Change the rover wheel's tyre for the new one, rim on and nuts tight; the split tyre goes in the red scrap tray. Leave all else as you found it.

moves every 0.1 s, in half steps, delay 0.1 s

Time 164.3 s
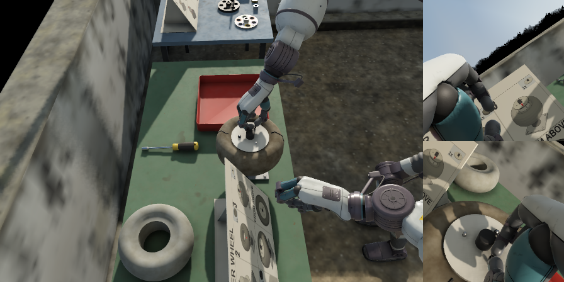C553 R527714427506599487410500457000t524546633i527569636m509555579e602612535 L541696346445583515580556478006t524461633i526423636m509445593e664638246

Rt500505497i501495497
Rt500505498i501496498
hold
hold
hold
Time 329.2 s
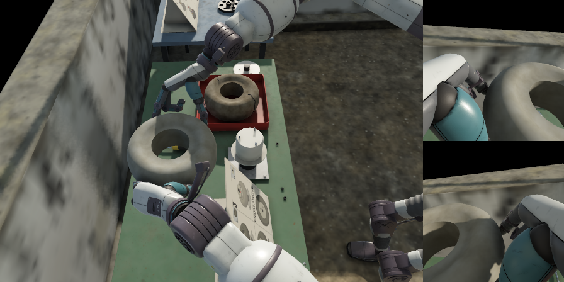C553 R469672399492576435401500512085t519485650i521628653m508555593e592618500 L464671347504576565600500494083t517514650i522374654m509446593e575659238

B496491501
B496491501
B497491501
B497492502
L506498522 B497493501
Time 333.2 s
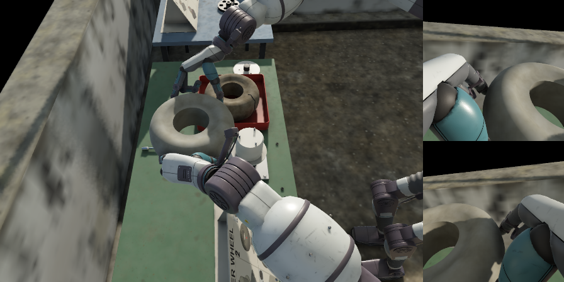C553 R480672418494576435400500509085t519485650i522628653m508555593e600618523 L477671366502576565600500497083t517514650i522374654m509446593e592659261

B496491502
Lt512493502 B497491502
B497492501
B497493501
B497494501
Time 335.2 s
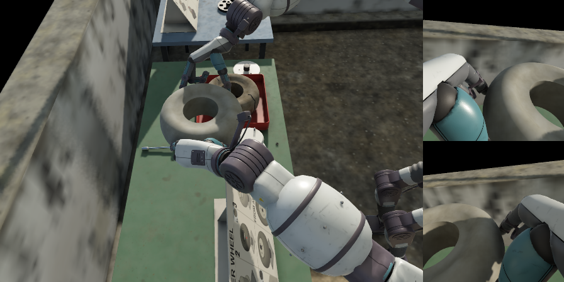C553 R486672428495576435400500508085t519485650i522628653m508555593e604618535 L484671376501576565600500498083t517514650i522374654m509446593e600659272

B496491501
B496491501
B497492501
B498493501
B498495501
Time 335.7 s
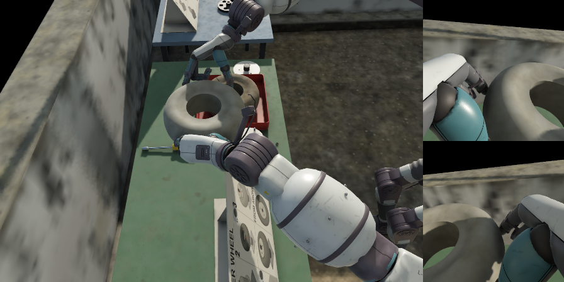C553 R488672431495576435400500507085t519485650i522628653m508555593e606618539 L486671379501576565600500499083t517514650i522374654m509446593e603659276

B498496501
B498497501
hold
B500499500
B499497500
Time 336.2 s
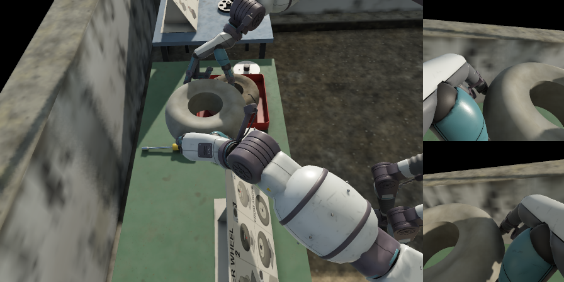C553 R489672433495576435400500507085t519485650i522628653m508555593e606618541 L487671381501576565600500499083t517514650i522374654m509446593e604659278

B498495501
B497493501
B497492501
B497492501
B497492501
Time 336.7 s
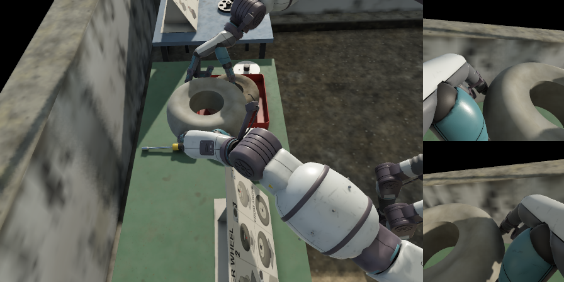C553 R490672435496576435400500507085t519485650i522628653m508555593e607618543 L489671383501576565600500500083t517514650i522374654m509446593e606659281

B498494501
B499496501
hold
hold
hold
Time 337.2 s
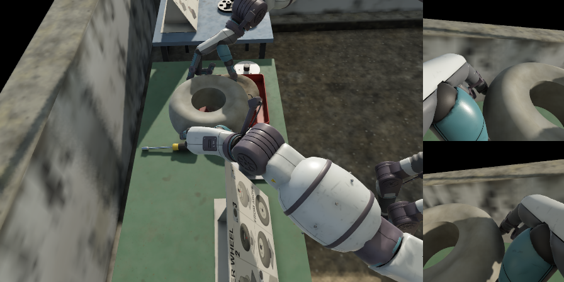C553 R491672437496576435400500506085t519485650i522628653m508555593e608618546 L490671385500576565600500500083t517514650i522374654m509446593e607659283

hold
hold
hold
hold
hold
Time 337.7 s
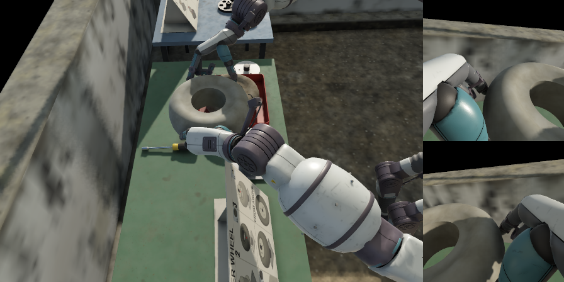C553 R491672437496576435400500506085t519485650i522628653m508555593e608618545 L490671385500576565600500500083t517514650i522374654m509446593e607659283

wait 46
Rt510508502
hold
hold
hold
hold
hold
hold
hold
hold
hold
hold
Ri506482504
hold
hold
hold
hold
hold
hold
hold
hold
hold
hold
hold
hold
hold
hold
Li504516503
hold
hold
Li505515504
hold
hold
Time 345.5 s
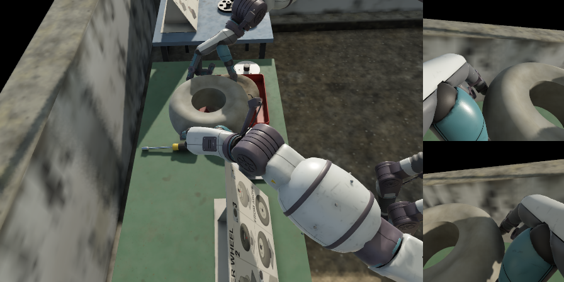C553 R491672437496576435400500506085t519485650i521628653m508555593e608618545 L490671385501576565600500499084t517514650i521374654m509446593e607659283

Li506516504
hold
hold
hold
hold
hold
Ri507482505
hold
Li507515504
hold
hold
hold
hold
hold
hold
hold
hold
hold
Ri506482504
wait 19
Li505516503
hold
hold
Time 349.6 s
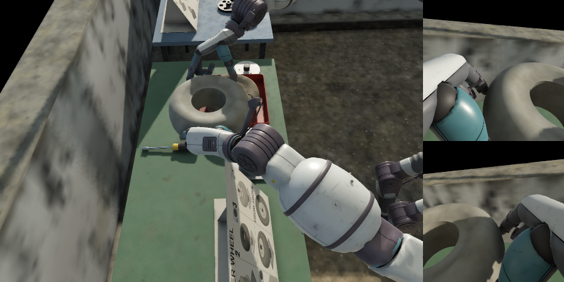C553 R491672437496576435400500506085t519485650i522628653m508555593e608618545 L490671385500576565600500500084t517514650i522375654m509446593e607659283

Rt511508503 Li505518504
Li505518505
hold
Rt510509503 Li505516504
Li505515503
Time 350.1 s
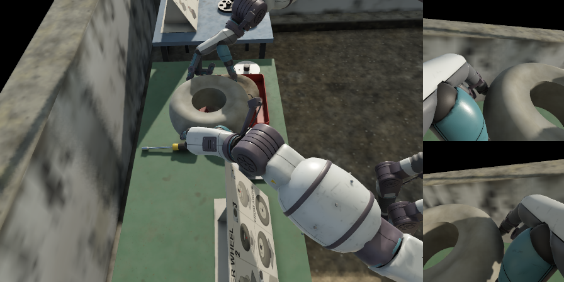C553 R491672437496576435400500506087t519483650i521626653m508555593e608618545 L490671385500576565600500500083t517514650i522375654m509446593e607659283

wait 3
Li505516504
hold
hold
Rt509509502 Li505515503
hold
hold
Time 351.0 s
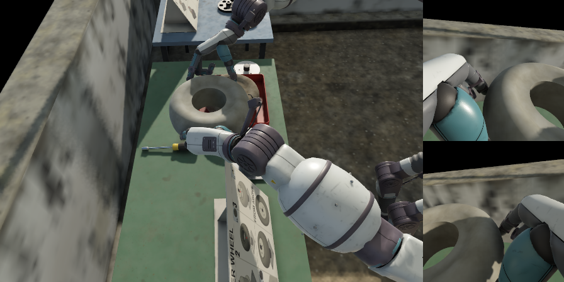C553 R491672437496576435400500506086t519484650i522626653m508555593e608618545 L490671385500576565600500500084t517514650i522375654m509446593e607659283

Li505515504
hold
hold
Rt509507502 Li505516504
hold
Rt508508502
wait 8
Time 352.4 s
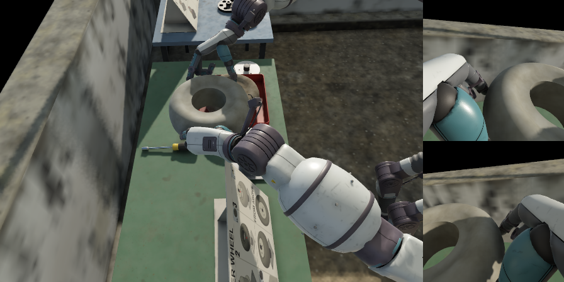C553 R491672437496576435400500506085t518485650i521627653m508555593e608618545 L490671385500576565600500500084t517514650i522375654m509446593e607659283

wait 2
R511498480498488502500 L525500525502496500500
R520500483500482502500i507483505 L545502529502488500500
R528502487500474502500 L567504534500480500500
R534502487500466502500 L585504538500474500500
R540508487500460500500 L597506543500470500500
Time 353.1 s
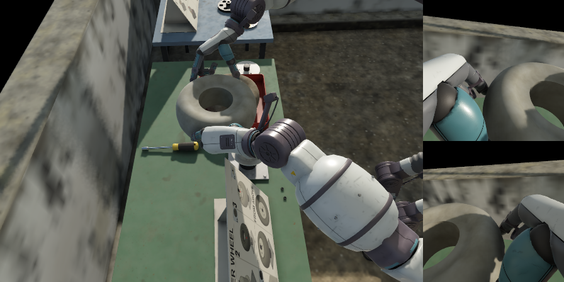C553 R495673438504577436400500494085t518486650i521628653m508555593e609622548 L500672387492576564599500513084t517515650i522375654m509446593e612659278

R542508485500458500500 L603510547500466498500e514504490
R544510483500456500500 L605510551498464498500e500504500
R545510479498456500500 L604510553498464498500e483510518
R543520475498454500500 L595520553500464498500e469520533
R537530471500452500500 L586530554500462498500i506515504e455526547
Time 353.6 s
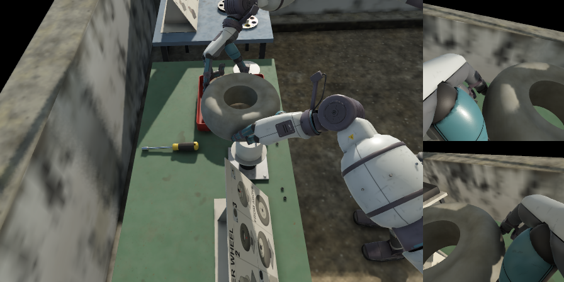C553 R504676441524578442408500461085t517486650i521629653m508555593e609635550 L527675394471577556589501546084t516515650i521375654m509446593e617660274

R525550463500454500500 L567550548500464498500
R513564460498456500500e458548445 L545562545500466498500i507515504
R505576460498462498500t511507502 L527572539500470498500
R501572462498468498500i509481505 L511570534500476500500e466548559
R507566466498476498500 L503564526500484500500e479538543
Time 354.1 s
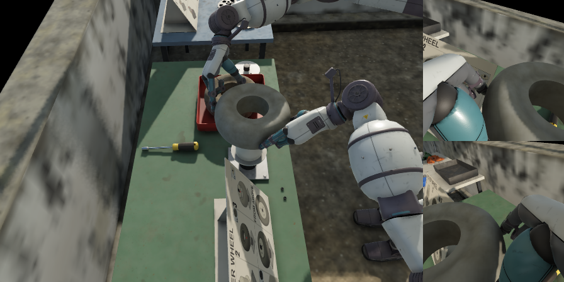C553 R506691438542579454426500433085t517486650i520629653m508555593e601647539 L542691401455578544569500572084t515514650i521374654m509446593e608671286

R513556470498484500500 L497552520500492500500i508515504e489530528
R517544474500488500500i509482505 L494542516t515493503e496524516
R517530478i510482505 L490528514
R517518478 L488514512
hold
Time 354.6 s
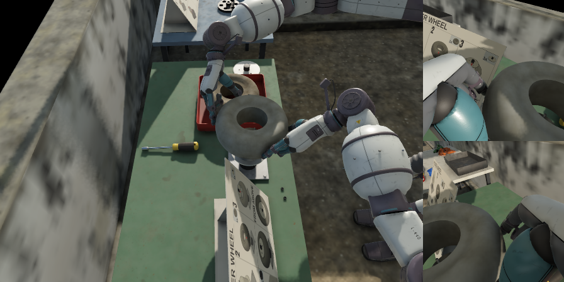C553 R504702436545579457431500428085t517486650i520628653m508555593e597654532 L544702402452578540564500577085t516516650i521375654m509446593e607678291

Rt512507502 L488498512502502502500
R519500477 Li509514504
L488496512
hold
Ri510481505 Lt514492502
hold
Lt513492502i509515504
Rt513507502 Lt512492502
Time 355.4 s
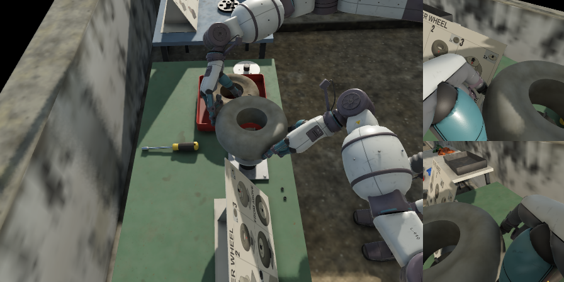C553 R504703436544579457431500428085t517486650i522629653m508555593e597655532 L544703402452578540564500577083t516513651i521374654m509446593e607679291

hold
R519502477498492498500 Lt512492502
hold
Ri509481505 Lt512494501
Lt512495501
Lt511495501
Lt509494502
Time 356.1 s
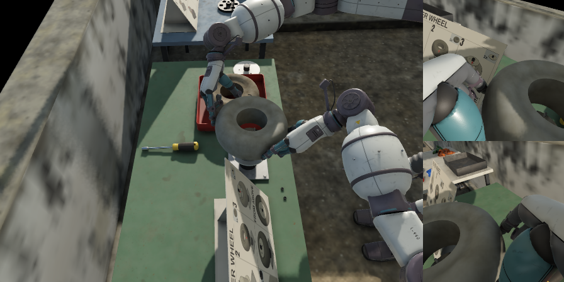C553 R504703436544579457431499428085t517486650i522629653m508555593e597655532 L544703402452578540564500577082t514512651i521372653m509446593e607679291

Lt509494502
Lt511494502
Lt512494502
Lt513494502
hold
Rt513507503
Lt514494502
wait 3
Lt515494502
Rt512508502
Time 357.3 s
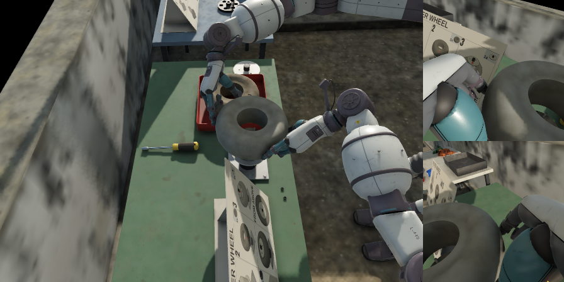C553 R504703436544579457431499428085t518485651i522628653m508555593e597655532 L544703402452578540564500577083t514513650i522373654m509446593e607679291

Rt512509503
Rt512508502
Lt516494502
Rt511508502
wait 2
Rt511506501
Rt511506501
Rt511506501
Rt508506501 Lt516494502
Rt507506501
R517504478t507507502 L488500512
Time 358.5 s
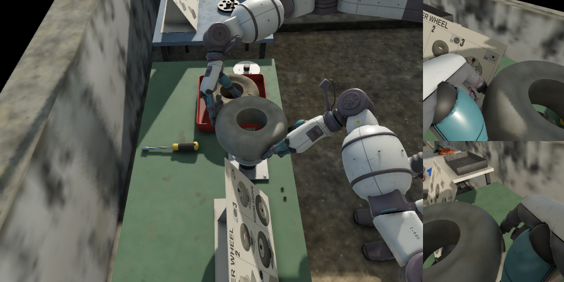C553 R504703436545579457431500428084t517487651i522629653m508555593e597655532 L544703402452578539564500577083t515513650i522373654m509446593e607679291

R513510480t509507502 L488508508
R509518480t510507502 L488516504
R509522480 L488518504t514494503
R512522482i508481505 L488518506
R514520484 L490516510i506516504
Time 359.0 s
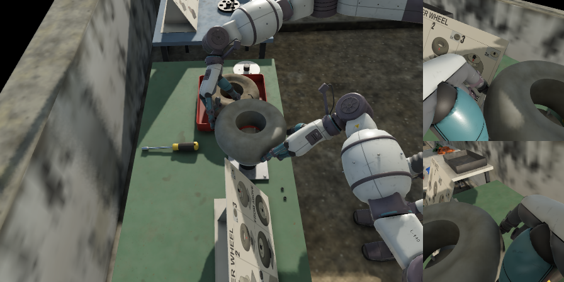C553 R503707436545578457431500428085t517486650i523629653m508555593e596657530 L543707401452578539564501577085t519516650i523375654m509446593e608681290

R516516484 L492512510e500500500
Ri507482505 Li505514503
L490500510t512491502
Rt509508503
Lt511491502i505513503
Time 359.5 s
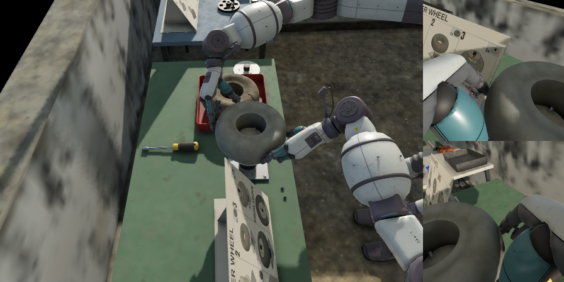C553 R504710436545578458431500427085t517486650i522628653m508555593e596659530 L544709401452578539564501577085t520516650i523377655m509446593e609681290

Lt511492502
Ri506482504 Li504515503
Lt510492502
Ri506483504 Lt510492502
Rt509509502 Li505516504
Lt510491502
Rt509508502 Li505516504
Rt509507502 Li505516504
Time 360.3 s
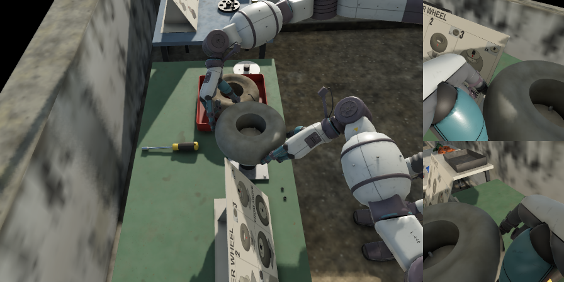C553 R503710436545578457431500427084t518486651i522628653m508555593e596659530 L544710401452578540565500576083t517513651i522374654m509446593e609681289

Lt511492502
Ri506482505
Rt508507502
Lt511492502i505517504
Ri505481505
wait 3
Rt508507501
hold
hold
Rt508507502
hold
hold
R514510486i507482505 L490504508
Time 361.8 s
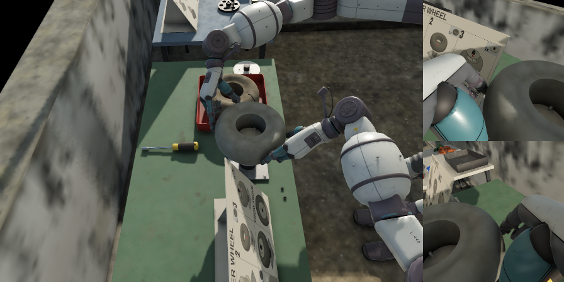C553 R504710436545578457431500427085t517486650i521628653m508555593e596659530 L544710401452578540565500576082t517513651i522374654m509446593e609681290

R514522486 L490518508
R514530486e496510490 L490526508
R512530486t509508502 L490526508
R514534484 L490530506
R514542484 L490540506e502514506
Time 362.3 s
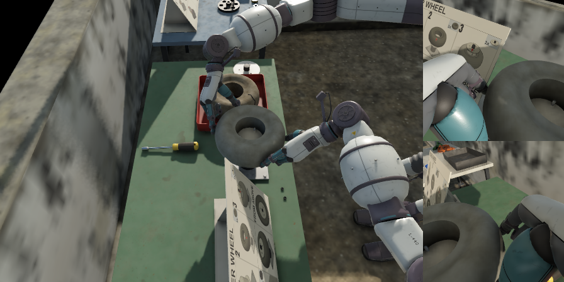C553 R503715436545578457431499427084t517486650i521628653m508555593e596661529 L543715402453578540565500576082t517513651i522374654m509446593e611684290

R514544486 L490540508e502514506
R514542486 L490536508e504516508
R514534486 L490530508e502514508
R514526484i507482505 L492520508
R514516486 L490510508
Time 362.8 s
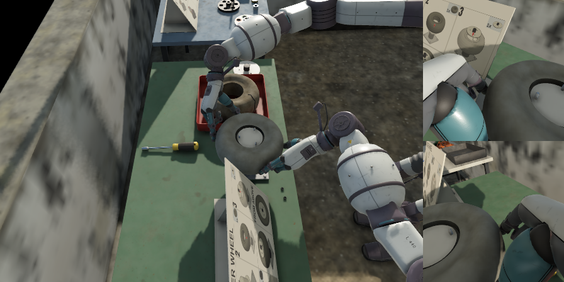C553 R503725436545578457432499427084t518487650i521628653m508555593e596666527 L543726401453578540565500576082t517513651i522374654m509446593e613688290

Rt509508503 L490502506
Li504516504
hold
hold
hold
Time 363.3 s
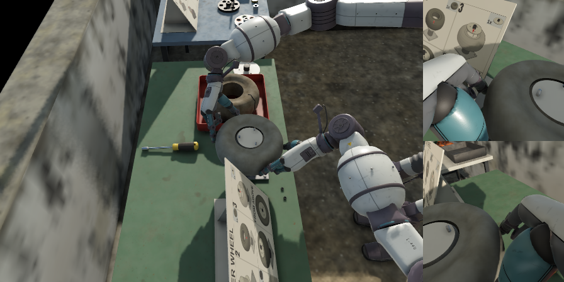C553 R503727436545578458432500427085t519486651i522628653m508555593e596667526 L544727401453578541565499576082t518512651i522373654m509446593e613688289

Rt508508502
Lt509492502
R516506484
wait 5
Rt507506501
hold
hold
Rt507506501
Rt507507502
hold
R508506490t507506501i506483504 L496500504t509493501i504518504
R498506498t507505501i506484504 L506500494t509496500i504514503
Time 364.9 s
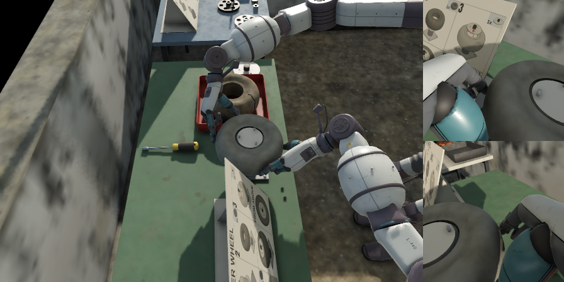C553 R503727436545578458432500427084t519486651i522628653m508555593e596667526 L544727401453578541565500576082t519513651i522374654m509446593e614688289

R492502506t506505501 L514498488
R490496510 L516494486t507497501
R490486510 L514484490t503498500i501506501
R492474508t499499501 L510472494t498501501e498482492
R492460508t497496501i501497501e494474502 L508460494t495504500i497489498e494476492
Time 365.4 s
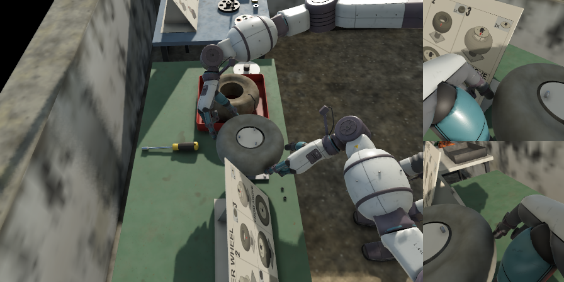C553 R500725438546578458433500426073t525491652i527615657m508555593e594667523 L547724398452578541565500576072t527509652i525387657m509446593e616688286

R492448508t496496500i499500500e496468506 L508450492i496485497e494476492
R492446506i495512497e496470506 L508448492t497503500i497486497e496476494
R494452504i494515496 L508452494i499493498
R494458504i496513496 L504460496
R496470504t500499500i498506498 L502468498
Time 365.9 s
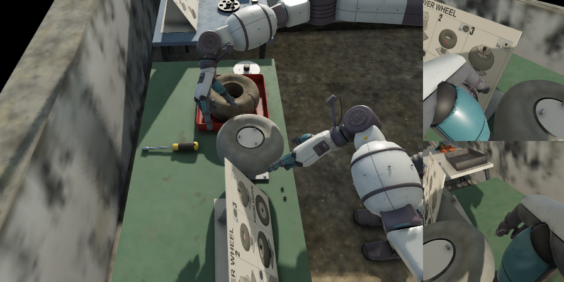C553 R499713440546578458433500426081t522487652i524623655m508555593e593660524 L549713397452578541565500576085t522514652i522372653m509446593e615682284

R496482504 L502482498
R498492502
Ri500502499 L500498500
hold
hold
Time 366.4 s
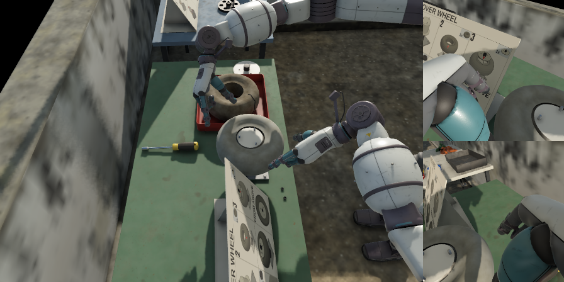C553 R498709440546578458433500426084t522486652i522627654m508555593e593658524 L550708396452578541565500576085t522514652i522371653m509446593e614680284

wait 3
Rm500500501
Ri503505499m499501514
Ri508505499m498512538
Ri508505499m499546556
Ri508503500m501571546
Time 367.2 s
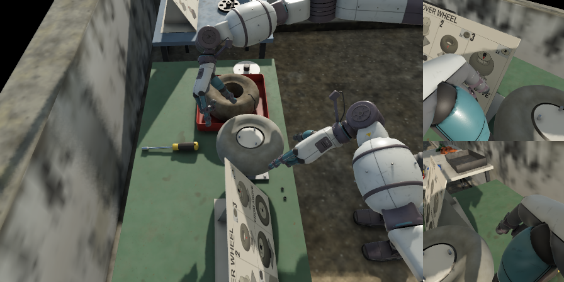C553 R498709440546578458433500426086t522486652i527627654m507559620e593658524 L550708396452578541565500576085t522514652i522371653m509446593e614680284

Ri505503499m502563522
Rm502532502
Rm501512499
hold
hold
R507498522504504502500t500501500i500496501m500498500 L502498486490518494500t500495501i500501500
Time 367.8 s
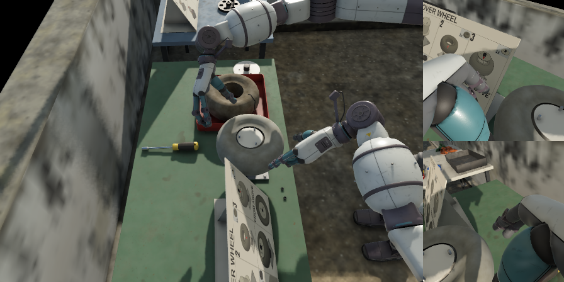C553 R498709440546578458433500426119t522486652i533630653m509629654e593658524 L550708396452578541565500576085t522514652i522371653m509446593e614680284

R515498546508510504500t500504501i500492501m500494500 L503494472478536489500t500491501i500505501e529446449
R524496565510514504500t500507501i500489501m500490500 L505488464474546487500t500489501i500507501e536430439
R528496577512516506500t500510501i500489500m500489500e548474581 L507488464472550487500t499489500i499507500e540432441
R528498585512518506500t499511501i500490500m500489500e554470583 L505492464470552485500t499489500i499506499e539438449
R526494585512518506500t499511500i500490500m500489500e558468576 L503490464470554485500t500489500i500505498e537444457
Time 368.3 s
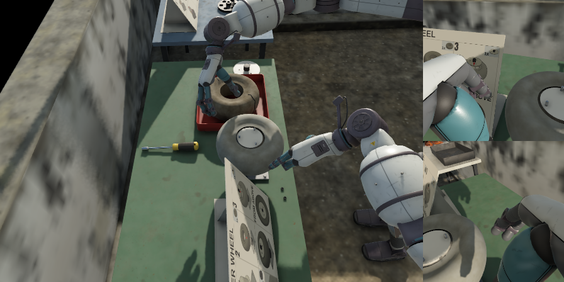C553 R502709454540583460426503432105t522493653i533618655m509621654e601654539 L551707389472589536586506551067t522502653i522382656m509446593e621668272

R526500587514518506500t500511500i500490500m500489500e558472570 L505492464472554485500t500489500i500506499e535450463
R526498585514518506500t500511500i500489500m500489500e558474564 L505492466474550485500t501490496i500508500e527456471
R528496585514518506500t500511500i500489500m500489500e560474560 L505494472478542489500t502489488i500510496e518466482
R528496585514516506500t500511500i500489500m500489500e558474554 L503494478484532490500t502490484i501511491
R526498585514516506500t500510500i500495500m500489500e559476550 L502496488490518494500t502493486i502510486
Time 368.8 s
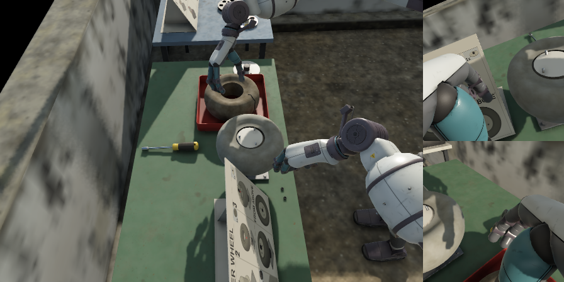C553 R509708477528589465415506447072t521510653i533601655m509603654e618646558 L554706380497598518600502506043t522484649i521395654m509446593e628655264

R526498585514518506500t500510500i500495500m500495500e559478546 Lt501494490i503509484
R526500585514518506500i500496500m500495500e561480544 Lt500492495i502509489
R526496585514518506500t500504499i500495499m500497499e559482540 Lt500490498i502509495
R528498583514518506500t500499500i500499500m500499500e557484536 Lt500491499i501510499
R526496583514516506500t500501500i501500500m500499500e561484534 Li501511500
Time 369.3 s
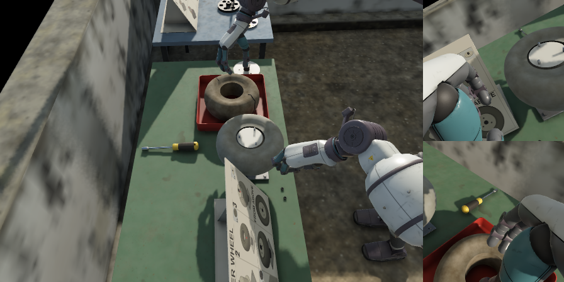C553 R516708501518595474407507463049t521523653i533592654m509592654e635641571 L554706378500599514600500498022t524471633i525411635m509446593e629654264

R528500585514516506500t501508499i500497500m500497500e557490530 Lt500497500i500505500
R526498585514518506500t500501500i500499500m500500501e557492528 Lt500496500i501505500
R526500583514518506500t500499500e553494525 Lt500501500i500501500
R526498583514518506500t499497500i500502500e553494523 Lt500502499i500504499m500500498
R526496583514518506500t500499500 Lt500502500i500501500m500499500
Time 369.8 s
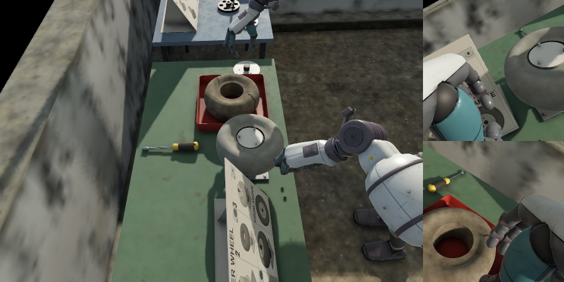C553 R523707525508598484402505480045t522525653i533590654m509591655e651638579 L554706378500599514600500498010t524464633i526422635m509446593e629654264

R526502583514518506500 Lt500497500i500501500
R526514579514516506500 Lm500500501
R524530575514516504500 Lt500496500
R518552562512512504500 Lt500499500i500502500
R513570544508508504500 Lt501496498i501505498m500500497
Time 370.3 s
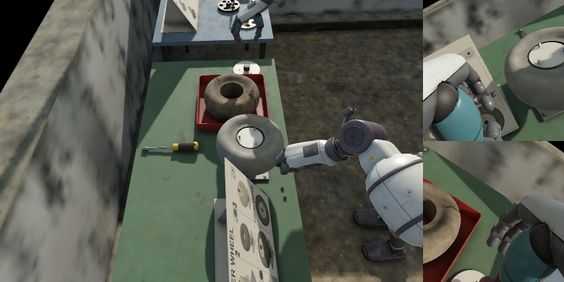C553 R530710548501600496400501498047t521524653i533592654m509592655e665639584 L554705378500599514600500498008t524463633i526423635m509446593e629654264

R509584526506506502500e500510500 Lt500498500i500500501m499500500
R502584510 Lt500498499i500501499m500500499
R498574502 Lt500500501i500497501m500500502
R500564502 Li500498500m500500501
R500546500
